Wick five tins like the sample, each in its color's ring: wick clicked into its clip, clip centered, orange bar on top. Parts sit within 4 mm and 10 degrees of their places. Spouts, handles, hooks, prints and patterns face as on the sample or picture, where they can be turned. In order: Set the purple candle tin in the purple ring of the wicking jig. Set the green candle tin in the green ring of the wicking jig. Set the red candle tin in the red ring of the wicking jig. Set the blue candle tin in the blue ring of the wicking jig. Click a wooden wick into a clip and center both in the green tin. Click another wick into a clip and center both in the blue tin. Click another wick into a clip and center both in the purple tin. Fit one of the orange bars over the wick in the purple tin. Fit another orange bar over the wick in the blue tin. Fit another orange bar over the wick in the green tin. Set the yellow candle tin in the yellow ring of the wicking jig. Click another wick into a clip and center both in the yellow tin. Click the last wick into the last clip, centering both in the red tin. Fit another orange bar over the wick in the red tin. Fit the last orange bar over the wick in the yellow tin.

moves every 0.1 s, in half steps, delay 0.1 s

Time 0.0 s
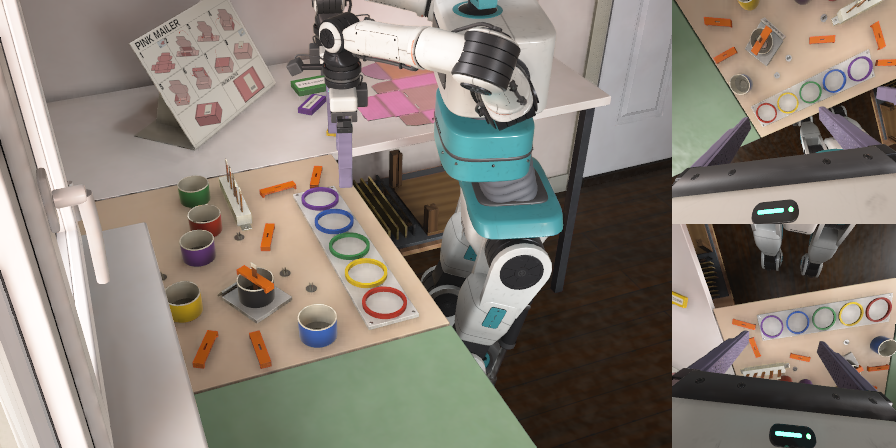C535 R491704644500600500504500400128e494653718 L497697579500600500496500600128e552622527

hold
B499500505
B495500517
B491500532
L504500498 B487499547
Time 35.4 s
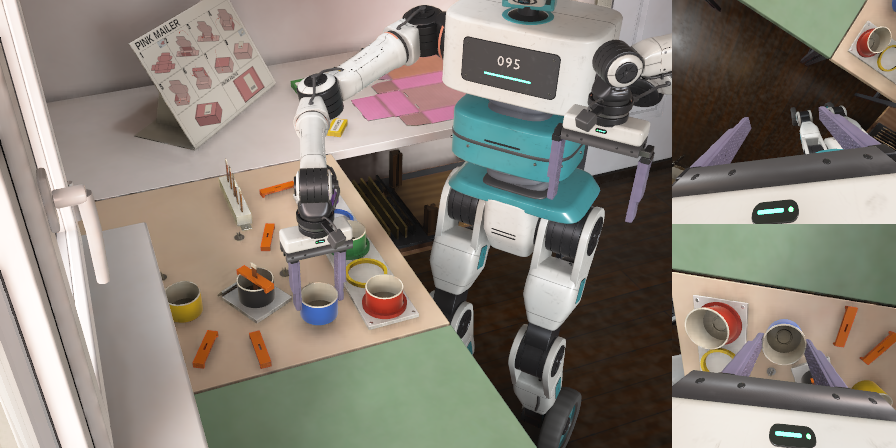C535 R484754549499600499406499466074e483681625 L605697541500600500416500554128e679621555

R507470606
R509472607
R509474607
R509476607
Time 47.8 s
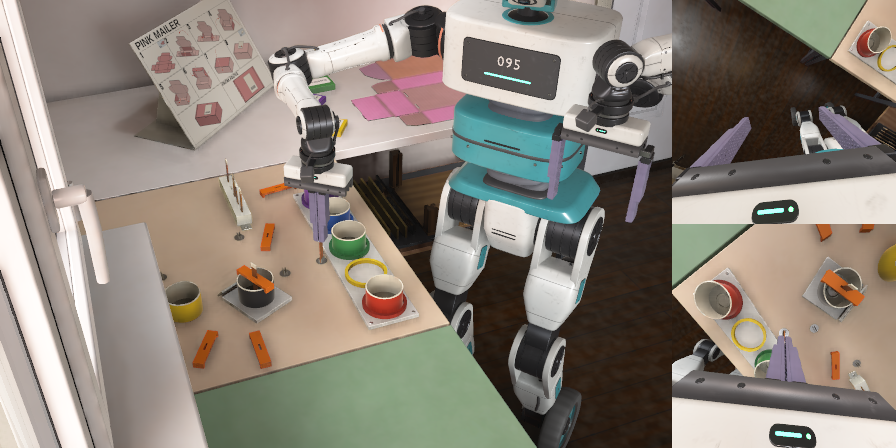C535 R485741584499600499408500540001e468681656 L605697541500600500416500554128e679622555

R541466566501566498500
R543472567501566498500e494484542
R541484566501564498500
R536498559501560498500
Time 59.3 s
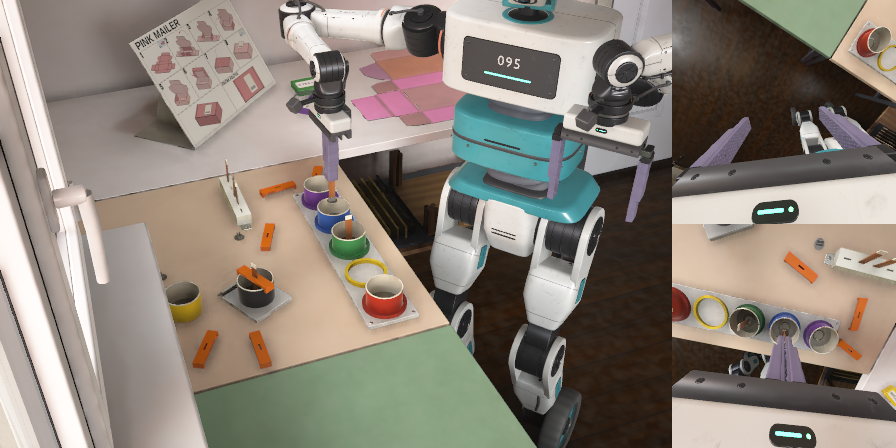C535 R490736630500600500462500593001e471671702 L606697541500600500416500554128e679621555

R502510501
hold
hold
hold
R498514499
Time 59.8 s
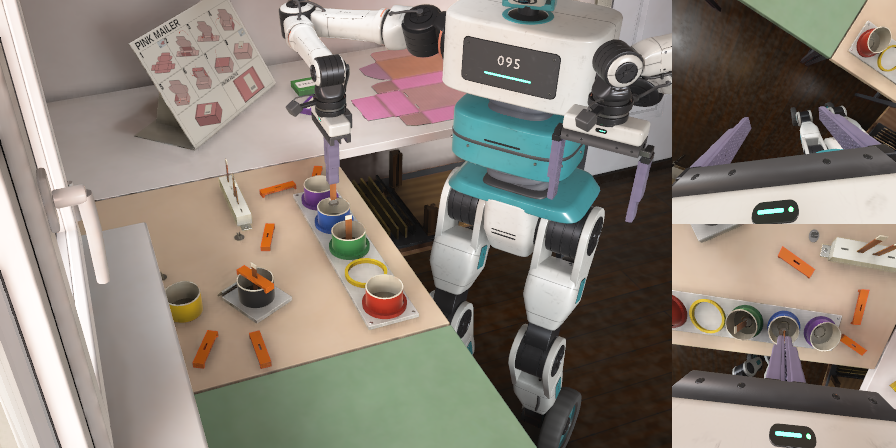C535 R490738630500600500466500594001e471671703 L606697541500600500416500554128e679621555

R498528499
R500542500
R500548500
R500542500
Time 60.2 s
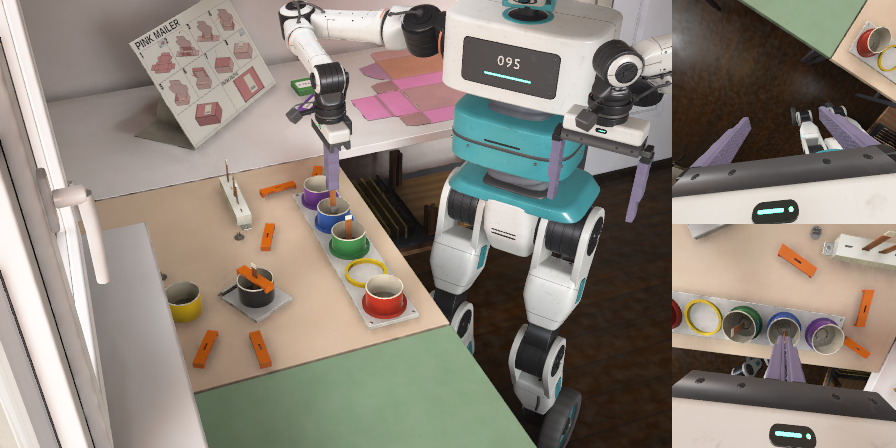C535 R490743630500600501466500594001e471672703 L605697541500600500416500554128e679621555

R500530500
R500518500
R500508500499500502515
hold
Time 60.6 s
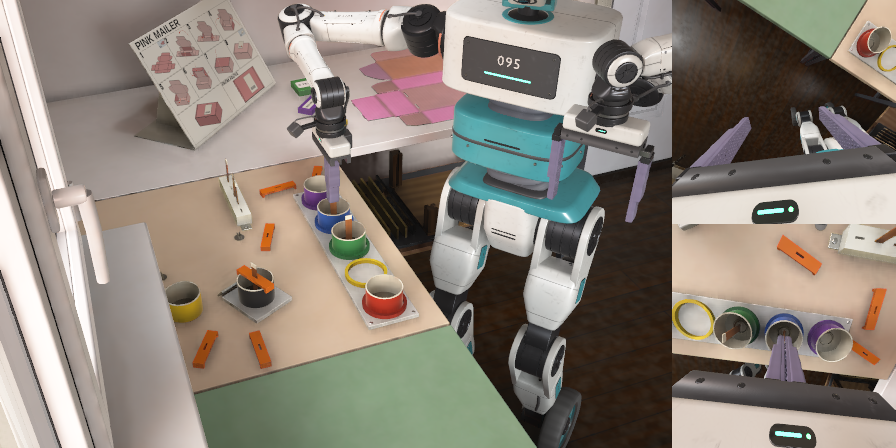C535 R490750630500600501466500594001e471674702 L605697541500600500416500554128e679621555

R500500500500500500500
hold
hold
hold
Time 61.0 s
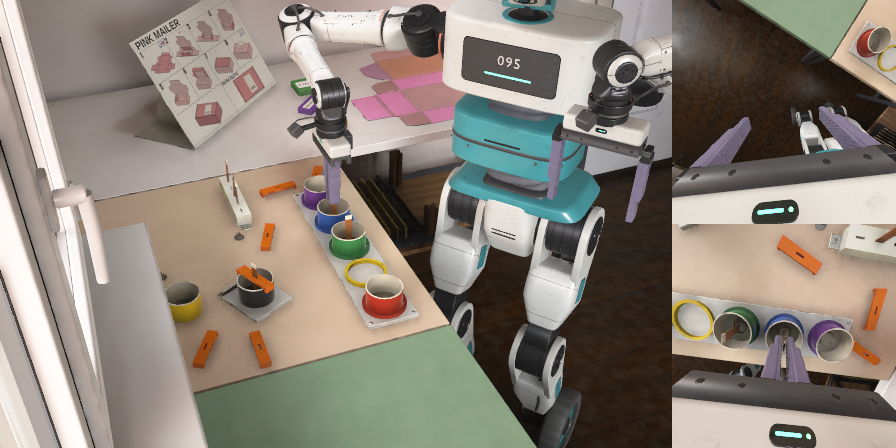C535 R490751630500600500466500594016e471674702 L605697541500600500416500554128e679621555

hold
hold
R500490500
R500480500
R500472500
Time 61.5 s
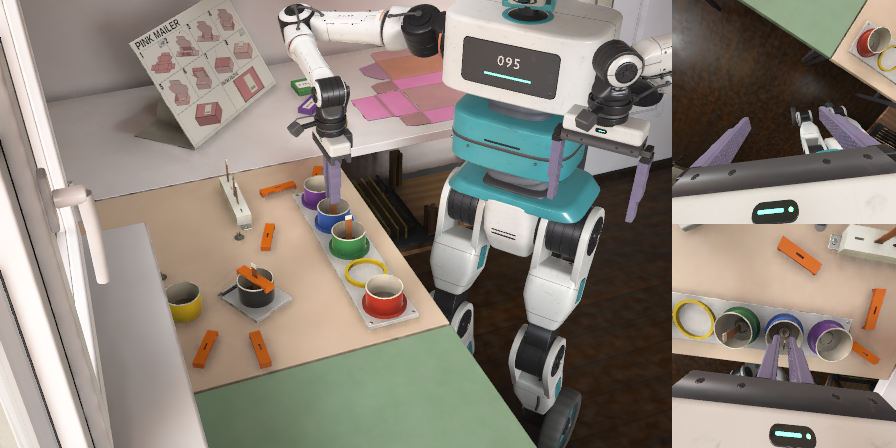C535 R490749630500600500466500594016e471674702 L605697541500600500416500554128e679621555

R496466502500504500500
R475462508500524500500
R450464516500546500503
R429478521500560500500
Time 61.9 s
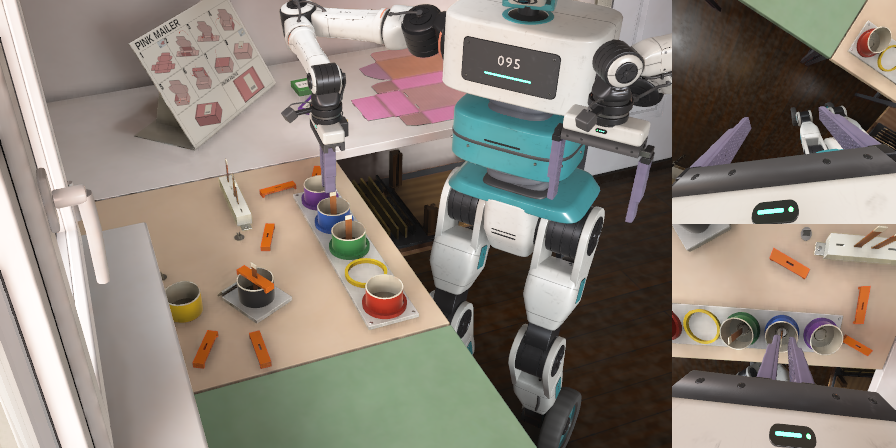C535 R486742631500600500478500598016e472671704 L606697541500600500416500554128e679621555

R415490523500564500500
R410500526500566500500
R410504526500566500500
R411506527500566500500
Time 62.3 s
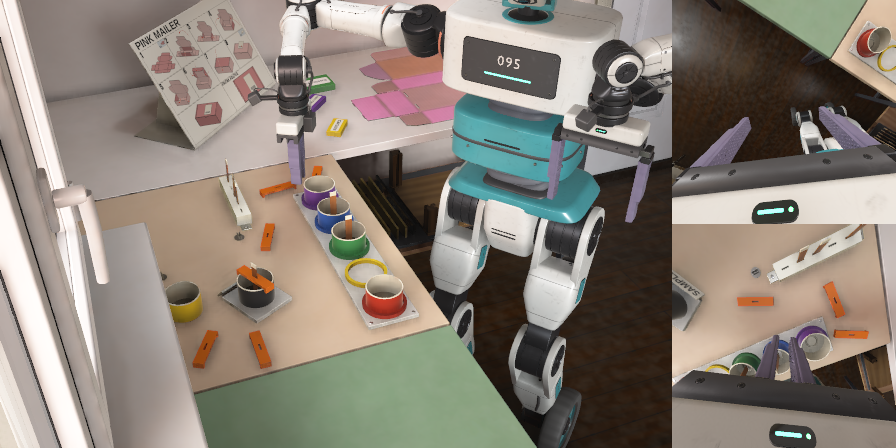C535 R468740637500600500527500596019e475667711 L605697541500600500416500554128e679621555

R411506527502566501500
R411506524500566503500
R411508524500566503500
R414508524502564501500
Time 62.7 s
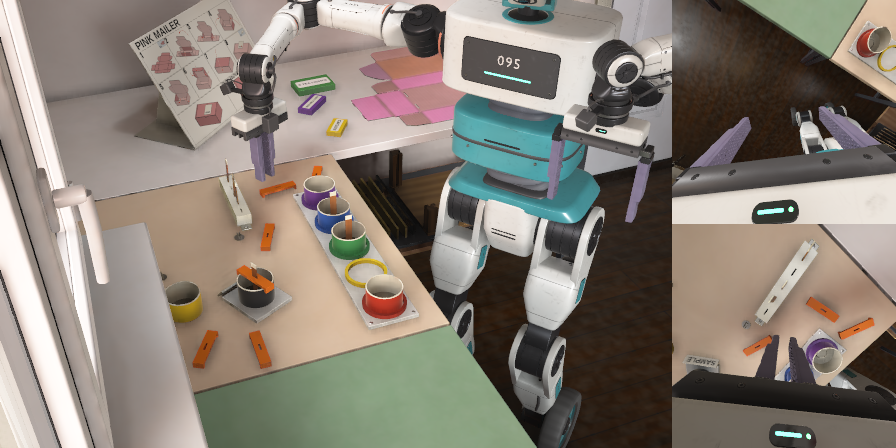C535 R448741642500600500570500571019e476666712 L605697541500600500416500554128e679621555

R421510522502560501500
R442514516500546503500
R464514512500530503500
R484510507499514502500
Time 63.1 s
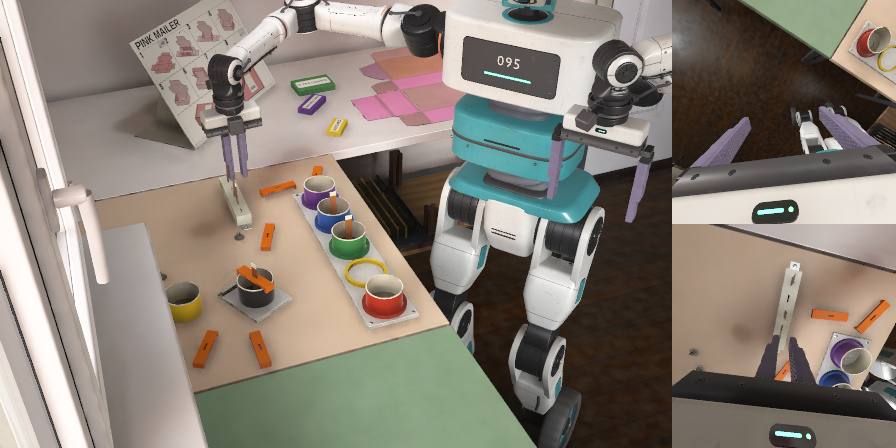C535 R433744647500600500593500538019e474668709 L605697541500600500416500554128e679621555

R496506502
R500504500502500501500
hold
hold
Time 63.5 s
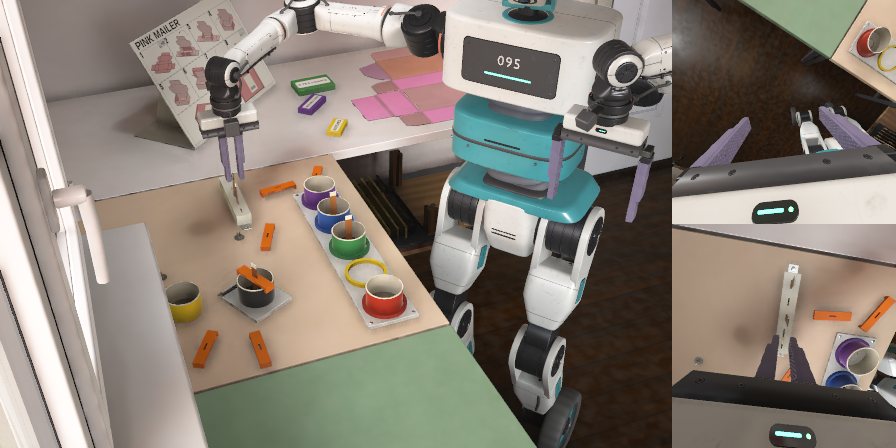C535 R432745647500600500594500534019e474669709 L606697541500600500416500554128e679621555

hold
R501510498
R501522498
R500530500
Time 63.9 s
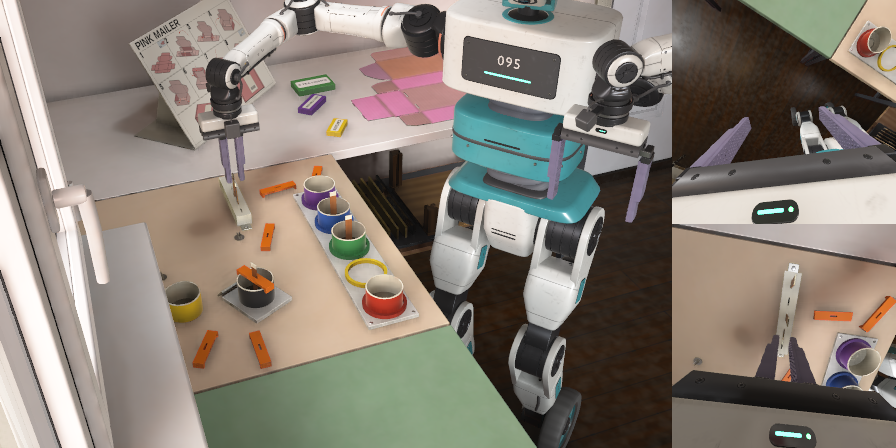C535 R432746647500600500594500534019e474669709 L606697541500600500416500554128e679621555

R500530500
R500524500
R500516500
R500508500
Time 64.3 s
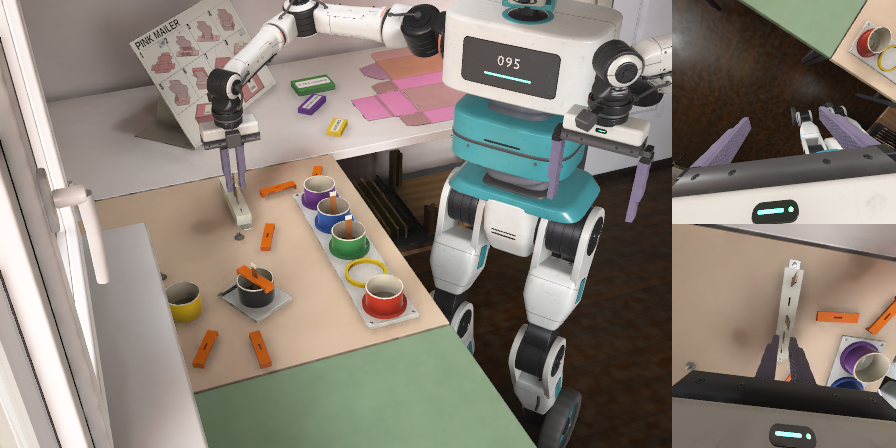C535 R432752647500600500594500534019e473670708 L605697541500600500416500554128e679621555

hold
hold
R500500500500500500481
hold
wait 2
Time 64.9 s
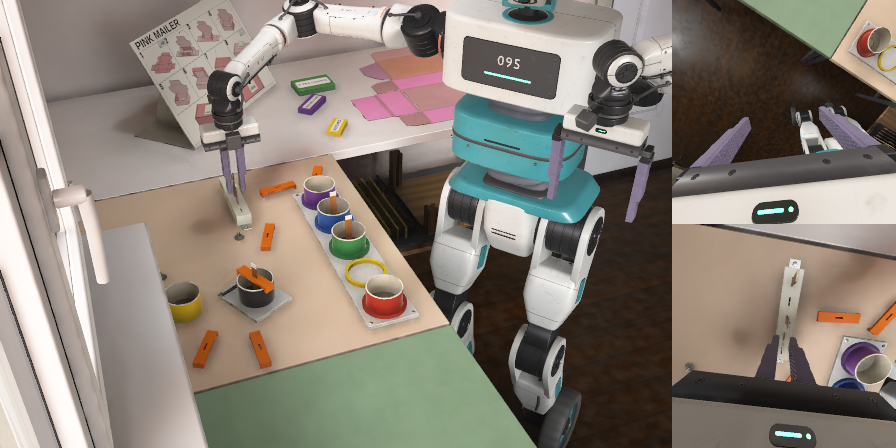C535 R432753647500600501594500534018e473670708 L605697541500600500416500554128e679621555

hold
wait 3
R500492500
R500482500
R500472500
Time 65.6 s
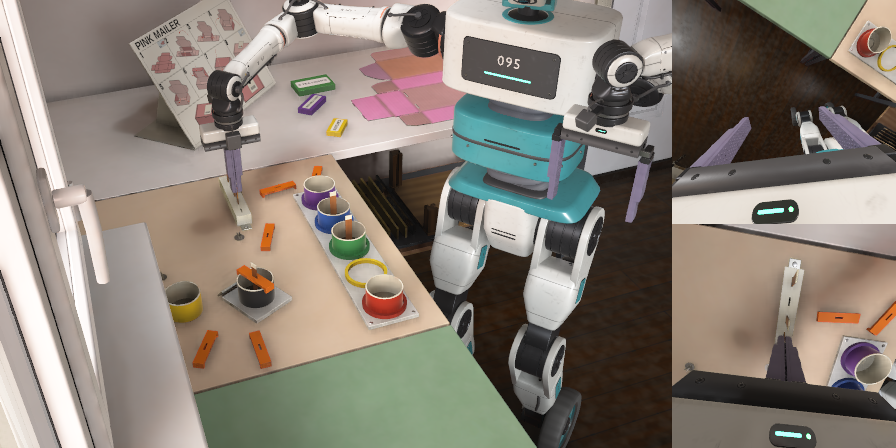C535 R432752647500600501594500534001e473670708 L605697541500600500416500554128e679621555

R501466496
R503464471500498500500
R505468444500496500500
R509480421500496500500e476518445
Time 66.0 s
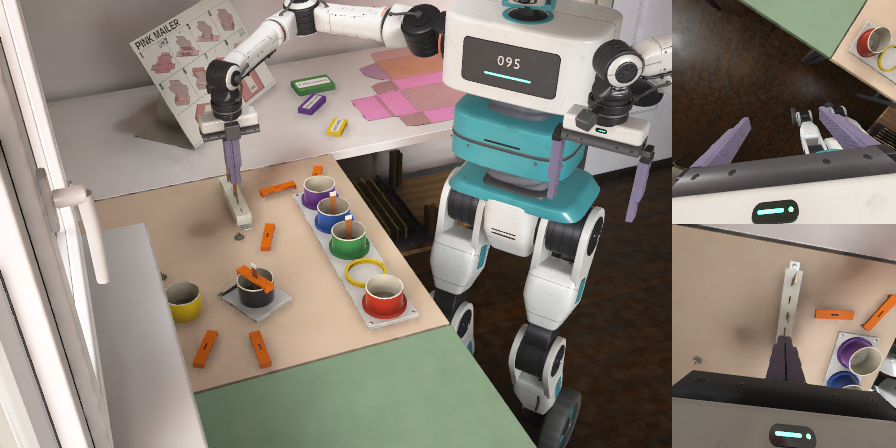C535 R433745644500600500594500535001e473670707 L606697541500600500416500554128e679621555

R510492411500496500500
R510508414500496500500
R508528428500496500500
R505534457
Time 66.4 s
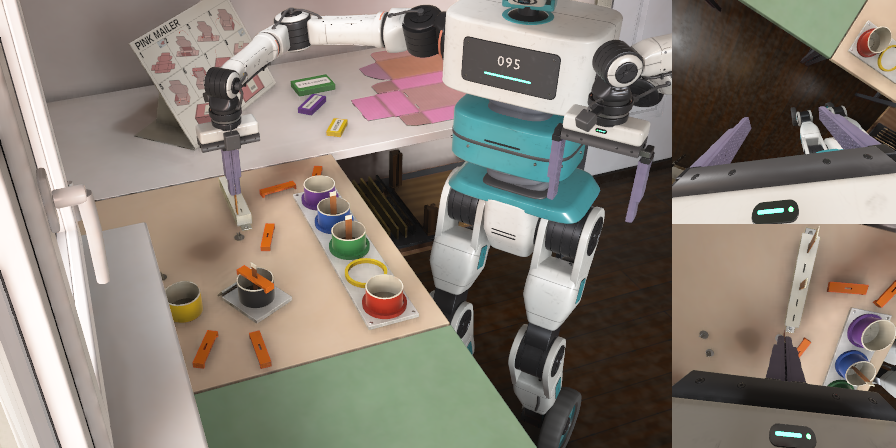C535 R435743627500600500593500538001e468674694 L606697541500600500416500554128e679621555

R501532483500498500500
R500520494
R501510498
hold
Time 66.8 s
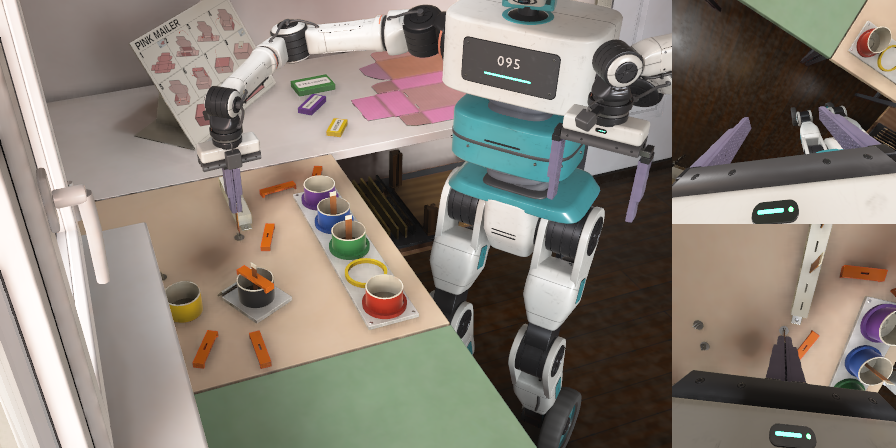C535 R435750621500600501592500539001e467678688 L605697541500600500416500554128e679621555

R500500500
hold
hold
R499504502
R499510502
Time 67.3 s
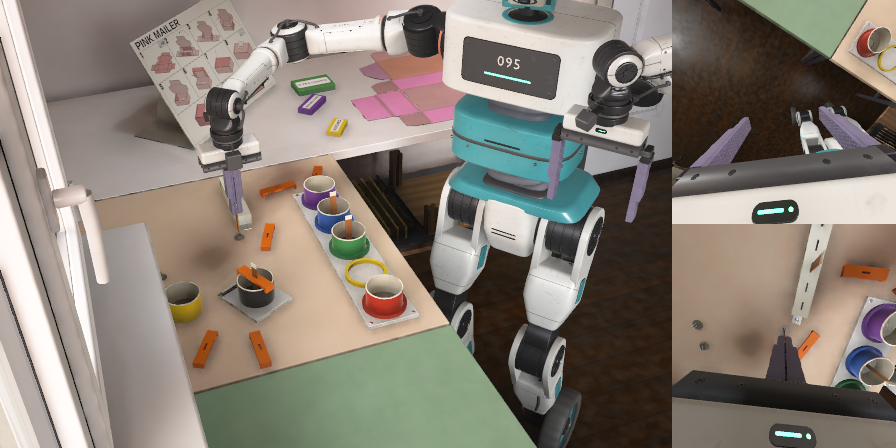C535 R435750620500600501592500539001e467678688 L605697541500600500416500554128e679621555

R500516500
R500518500
R500518500
R500518500
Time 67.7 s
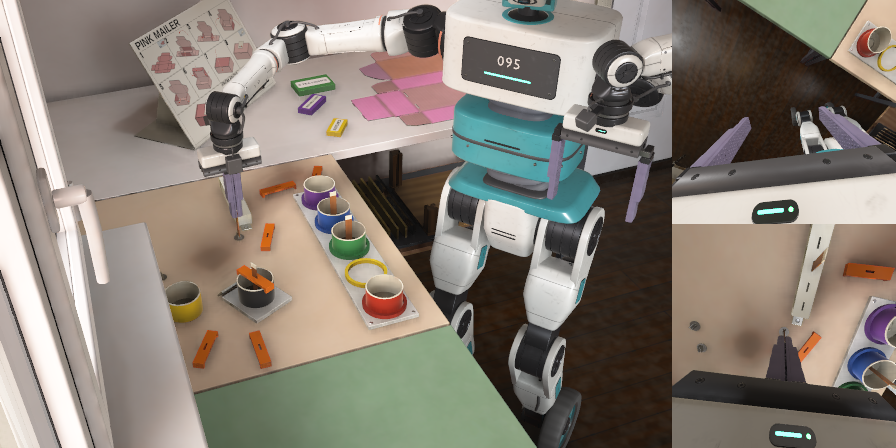C535 R435753621500600500592500539001e467678688 L605697541500600500416500554128e679621555

R500520500
R500526500
R500526500
hold
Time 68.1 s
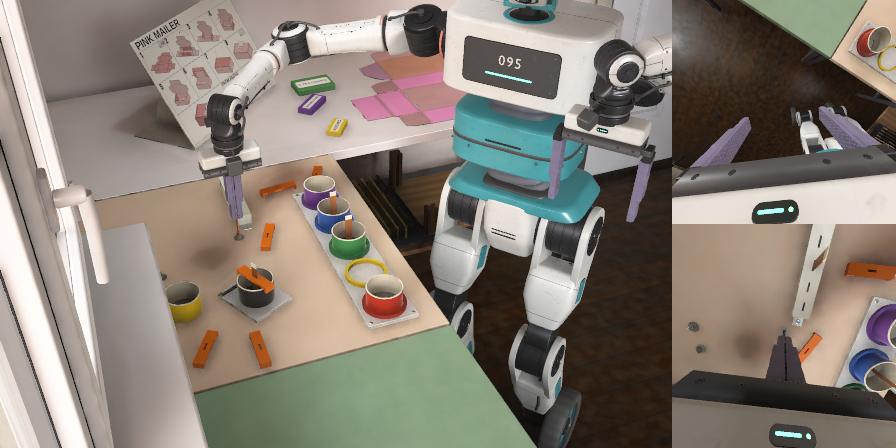C535 R435754621500600500592500539001e467679688 L606697541499600500416500554128e679621555

hold
R500510500
R503494503500496500500
R517468511500476500500
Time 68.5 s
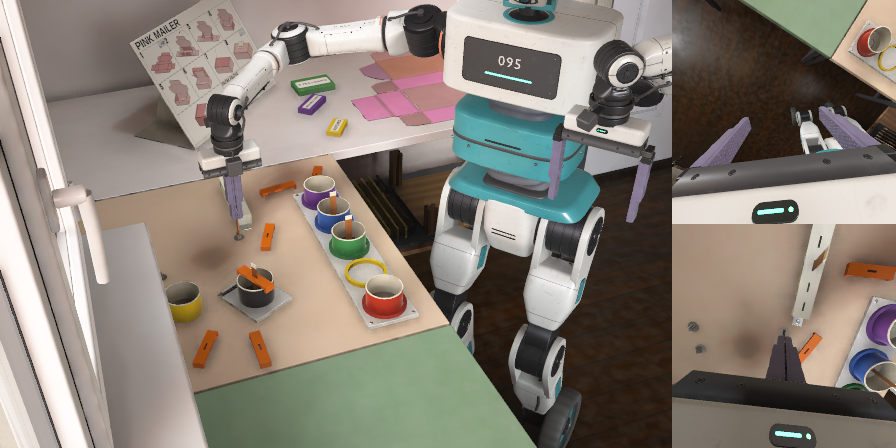C535 R435754621500600501592500539001e467679687 L606697541500600500416500554128e679621555

R530442523499454502500
R550440537500442500500
R565454547501436498500
R570466554500436497500
